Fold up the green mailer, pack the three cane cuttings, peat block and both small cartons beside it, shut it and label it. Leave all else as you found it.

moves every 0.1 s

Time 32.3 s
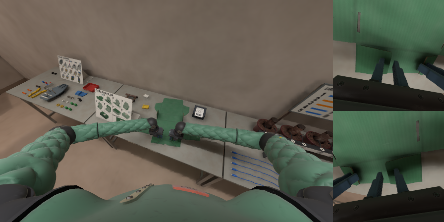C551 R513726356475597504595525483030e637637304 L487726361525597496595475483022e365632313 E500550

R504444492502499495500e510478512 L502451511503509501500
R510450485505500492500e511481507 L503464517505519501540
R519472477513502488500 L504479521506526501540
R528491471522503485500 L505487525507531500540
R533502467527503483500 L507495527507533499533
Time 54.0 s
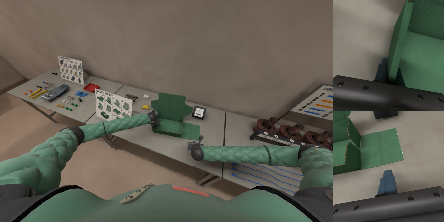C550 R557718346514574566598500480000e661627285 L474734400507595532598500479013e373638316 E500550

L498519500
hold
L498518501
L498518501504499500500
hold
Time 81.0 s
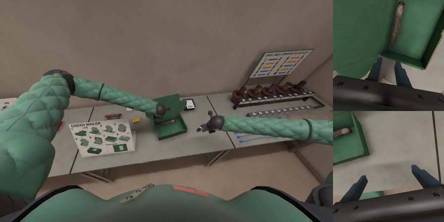C551 R573687357500593537597491524110e679588286 L484690383490593534526536410032e380578351 E500550

L449466483492502499500
L446469490491502498500
L442472499490502498500e451470470
L440478507490502498500e459474471
L440487516490502498500e466482473
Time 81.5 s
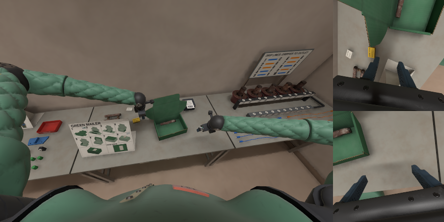C551 R574687357500593537597491524110e679588286 L452674382495598517523518404045e352562335 E500550

L441496522490502498500e474491477
L444503525490502498500e482497483
L445511525491502498500e488501488
L445517525492502498500
L446521524493502498500
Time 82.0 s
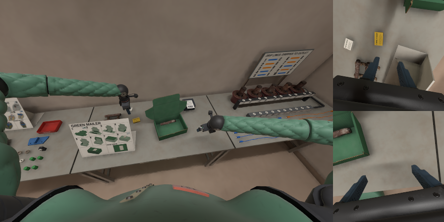C551 R574687358500593537597491523110e679588286 L421680396499600500519500402045e340560324 E500550

L446526520493502499500
L448528517494501499500e502516500
L446531515495501499500e505519503
L447531514496502499500e507520505
L448532511496501499500e508523505
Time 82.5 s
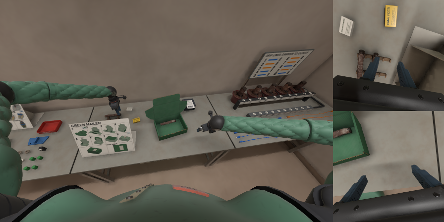C551 R574687357500593537597491523110e680588286 L396695405502599489516489402045e339568321 E500550

L448533509496501499500e510525506
L448533508497501500500
L449535507497501500500
L458541505498501500500
L470544503499501500500e525538514
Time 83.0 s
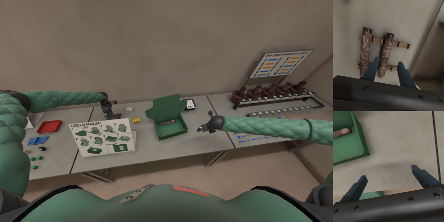C551 R574687357500593537597491523110e680588286 L367718410503598482514481403045e343582322 E500550

L484529501499500500500
L497509500
L501498499501500501500
hold
L502500498
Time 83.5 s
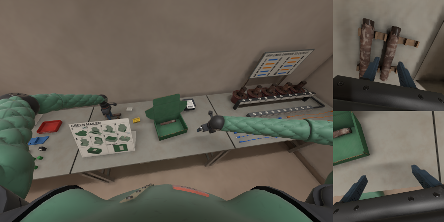C551 R574687357500593537597491523110e680588285 L364724410503598481514481403045e346587323 E500550

L503512497500499501500
L504522495500498501500
L503519495
L501510497501500500476
L500503498
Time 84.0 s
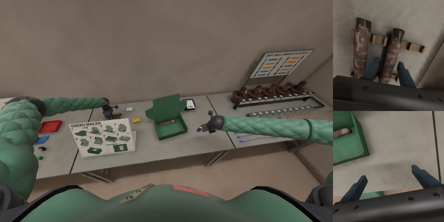C551 R574687357500593537597491524110e680588285 L365732408503598482515482403045e349593324 E500550

L500500497500500500500
hold
hold
hold
L501494499500500500492
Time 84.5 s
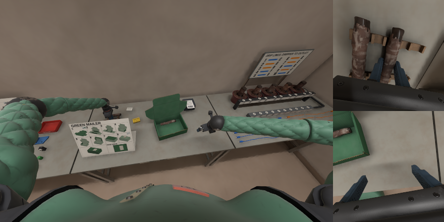C551 R574687357500593537597491523110e680588286 L365732408503598482515481403027e349593324 E500550

L501475499e498488503
L500459499e491476501
L499467499
L500486498
L501497499
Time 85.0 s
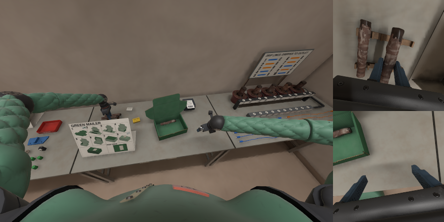C551 R574686357500593537597491523110e680588286 L365720408503598482515481403027e344584322 E500550

hold
hold
hold
L520479497502499501500
L541460495503499501500
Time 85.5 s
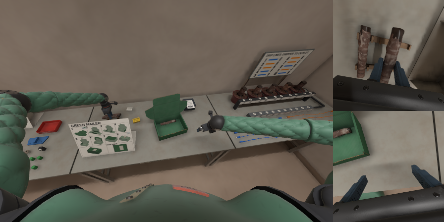C551 R574687357500593537597491524110e680588285 L372715408502599484516483403027e343582321 E500550

L549451494504499501500e495473502
L548451492504499501500e498474505
L546453492503499501500e500477505
L546454492503498501500e502480506
L547455492503498500500e503483506
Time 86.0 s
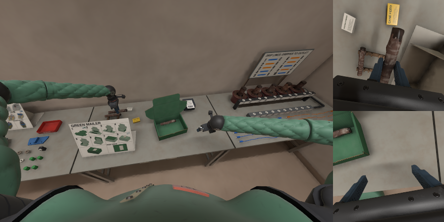C551 R574687357500593537597491523110e679588286 L397690404500600491519491402027e338566320 E500550

L549456490504499500500e505481508
L549459486504499501500
L551460485504499501500
L553465483504498501500e513488515
L554470482504498501500e517488519
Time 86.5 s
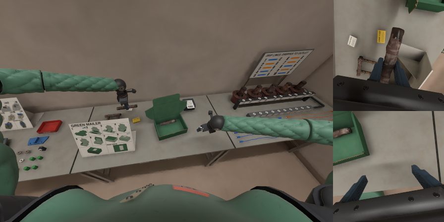C551 R574687357500593537597491523110e680588286 L425670397498600500522500402027e340556323 E500550

L556478480504499501500e520493521
L559485479504499501500e524499524
L560493479505498501500e531502529
L560503479505498501500e536506532
L560512481505499501500e542515534
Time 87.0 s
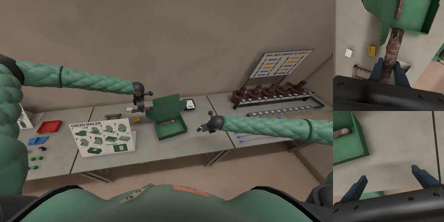C551 R574687357500593537597491523110e679588286 L457667386496600508525509404027e353554336 E500550

L557520484505499500500e546522533
L555527488505498500500e549525532
L553532492505498501500e552530530
L550538496505499501500e552535526
L546540501505499500500e553535522
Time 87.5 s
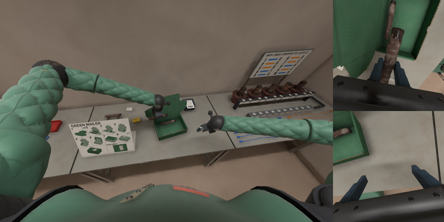C551 R574687357500593537597491523110e679588286 L484682382494598516527517405027e378567351 E500550

L544543507504499500500e555535519
L542544512504499501500
L540544517504499501500
L536546518504499500500
L519545512e536535500
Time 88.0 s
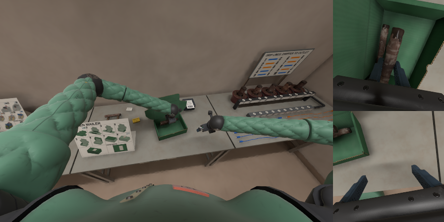C551 R573687357500593537597491523110e678588286 L507707389492597522529524407027e405587358 E500550

L504547504e524533496
L496546501e517534493
L496546500e517533492
L497532501501500500500e515523494
L497518501
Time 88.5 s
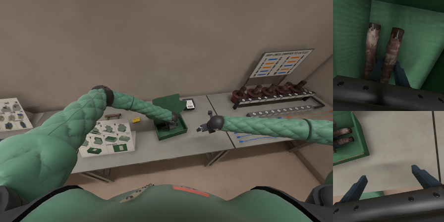C551 R573687357500593537597491523110e678588286 L508732391492597523529525408027e414602355 E500550

L496508505
L496503508500500500515
L496502506500500500505
L497501502
hold
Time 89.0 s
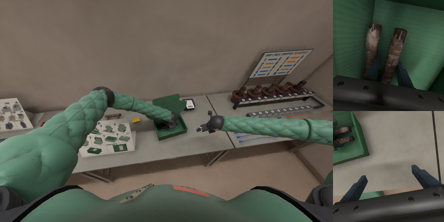C551 R573687357500593537597491523110e678588286 L507734394492597523529525408032e414603355 E500550

hold
hold
hold
hold
hold
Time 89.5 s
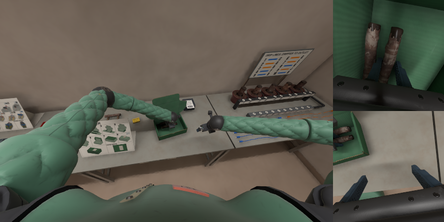C551 R573687357500593537597491523110e678588286 L507734393492597523529524407032e414604355 E500550

hold
hold
hold
hold
hold
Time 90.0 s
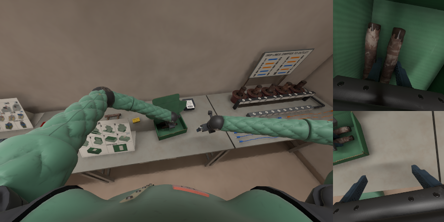C551 R573687357500593537597491523110e678588286 L507734393492597523529524407032e414604355 E500550

hold
hold
hold
hold
hold
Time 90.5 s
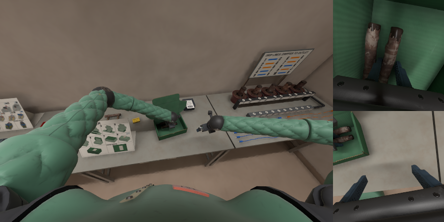C551 R573687357500593537597491523110e678588286 L507734393492597523529524407032e414604355 E500550

hold
hold
hold
L499479497
L499459496e493477508
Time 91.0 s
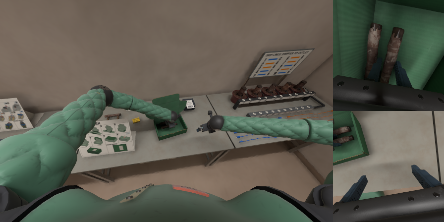C551 R573687357500593537597491523110e678588286 L507731393492597523529524407032e413602355 E500550

L500457497e494475508
L500465498e496482505
L499469499e497485504
L496471497e494485503
L479470486499500500500e477482499
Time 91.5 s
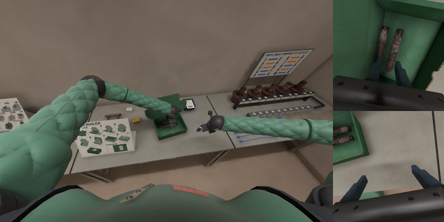C551 R573687357500593537597491523110e678588286 L506710391492597524529525408032e407589358 E500550

L460469476498501500500e459478494
L449470473498501499500e450477489
L445470474498501499500e448477485
L445472478497502500500e449477482
L445475482497502500513e452477480
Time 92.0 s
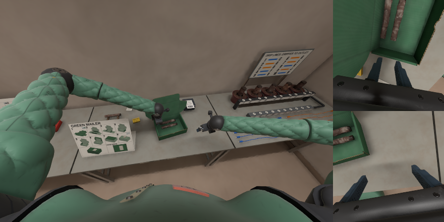C551 R574687357500593537597491524110e679588286 L479695379494598520526521406032e379576351 E500550

L443476489497501500500e452476477
L441478496497502500500e452478473
L439480504496502499500e456477472
L440484512496502499500
L443489522496503499500
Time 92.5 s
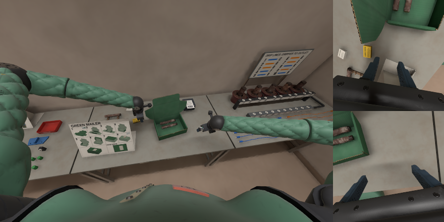C551 R574687357500593537597491524110e679588286 L448685381496599514523515404045e353562335 E500550

L447494530496503499500
L450500537496502500500e491494492
L452507539496502500500e498500498
L454512538497502499500e500505500
L452517536497502499500
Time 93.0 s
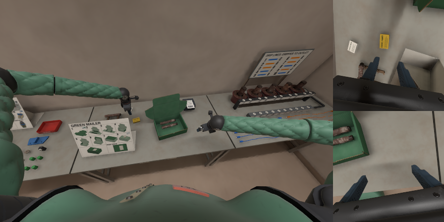C551 R574686357500593537597491524110e679587286 L421688402498600507519507402045e345559328 E500550

L451518532498502500500
L449520528499502500500e504517502
L447523523499501500500e504519501
L447524521499501500500e506522503
L447525517499501500500e507524504
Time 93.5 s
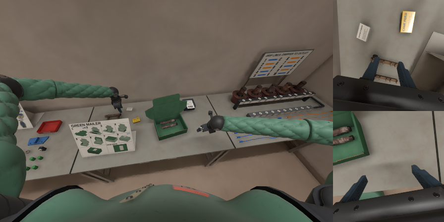C551 R574687357500593537597491523110e680588286 L393701417499600503516503401045e344567327 E500550

L445526515499501500500e507527503
L446525513499501500500e508528502
L446527511499501500500e511529503
L455534509e518535508
L465540506e523541511
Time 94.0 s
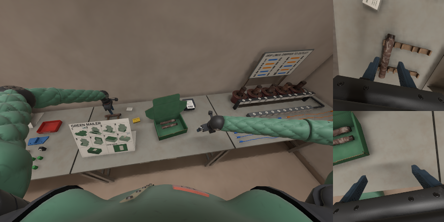C551 R574687357500593537597491523110e680588286 L367716423500600500514501401045e347580326 E500550

L481528502
hold
hold
hold
hold
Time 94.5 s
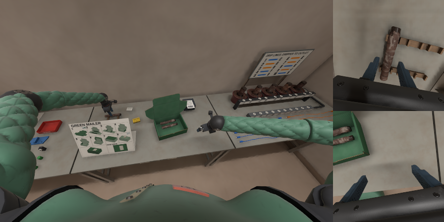C551 R574687357500593537597491523110e680588285 L362723424499600501514501401045e349586326 E500550

hold
L501513499499500500500
L503526499
L503522499499500499500
L500509499500500500476
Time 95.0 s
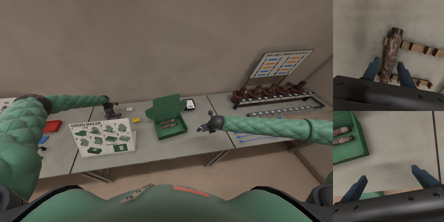C551 R574687357500593537597491523110e680588285 L363731424500600499514499401045e354593328 E500550

L500502499
hold
hold
hold
hold
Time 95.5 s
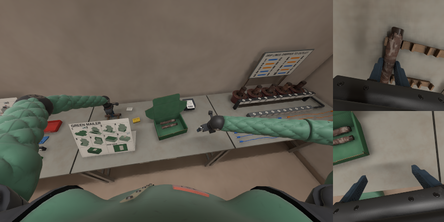C551 R574687357500593537597491523110e680588286 L363732424500600500514500401027e354594328 E500550

L501494499500500500492
L501476499e498489503
L500460499e491477501
L499467499
L500487498
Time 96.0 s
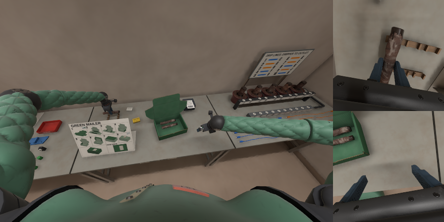C551 R574686357500593537597491523110e680588285 L363721424500600500514500401027e349585327 E500550

hold
hold
hold
hold
L523481492
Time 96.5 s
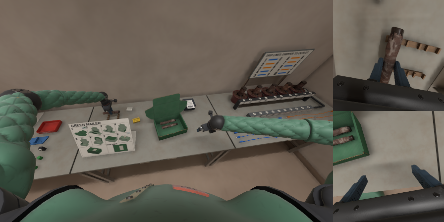C551 R574687357500593537597491524110e680588285 L364721424500600499514499401027e349585326 E500550

L546465485500499500500e496476503
L554456481e496470504
L552453480500499500500e496473503
L548452478499498500500e496474501
L545452476499498499500e496475500
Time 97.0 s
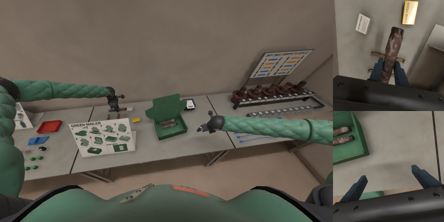C551 R574687357500593537597491523110e679588286 L391697414499600500517500401027e342568324 E500550

L543453474499498499500e496476499
L544453472e498478500
L545454472500498500500e499480500
L547457471500498500500e502483503
L550462469499498500500e507486509
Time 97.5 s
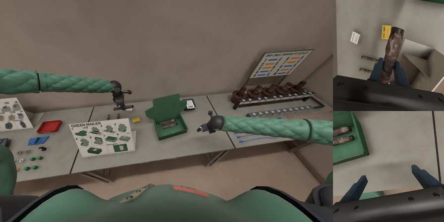C551 R574687357500593537597491523110e680588286 L415674399500600500520500402027e338554321 E500550

L553468470e513488514
L558474472500498500500e519491520
L561483473e524496525
L564491476499498499500e532501531
L564500479e540506536
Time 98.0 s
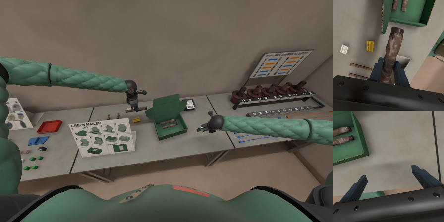C551 R574687358500593537597491523110e679587286 L448665385500600499524499403027e347548331 E500550

L565509482500499500500e545513538
L564514485501498500500e549515539
L561524488e553524536
L558528493500499499500e553528532
L555533496500498499500e553531528
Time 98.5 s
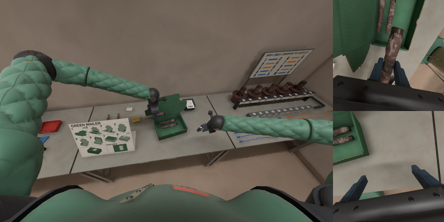C551 R574687357500593537597491523110e679588285 L481677379499600499527499404027e372558349 E500550

L552538499e556535525
L549544502e554539520
L545547506501498499500e553542515
L540549510e551543510
L535553511e550544506
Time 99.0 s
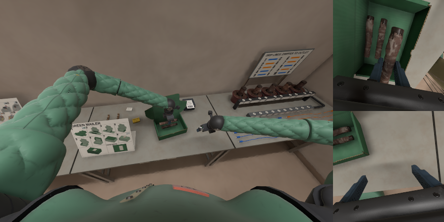C551 R573687357500593537597491523110e678588286 L507703382500600499529499404027e400577359 E500550

L519551507501499500500e535540500
L504549502e524538496
L497548500e517536493
L496545499e517534493
L496533500e514527494
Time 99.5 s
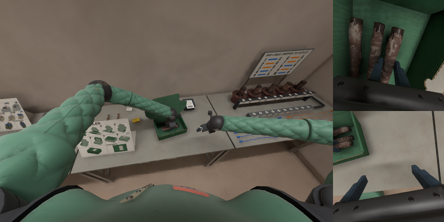C551 R573687357500593537597491524110e678588286 L510730383499600499530500405027e413595357 E500550

L497519502e511518496
L497508506e508510498
L496504507500500500514e506508498
L496500506500500500505e505506499
Le505504499
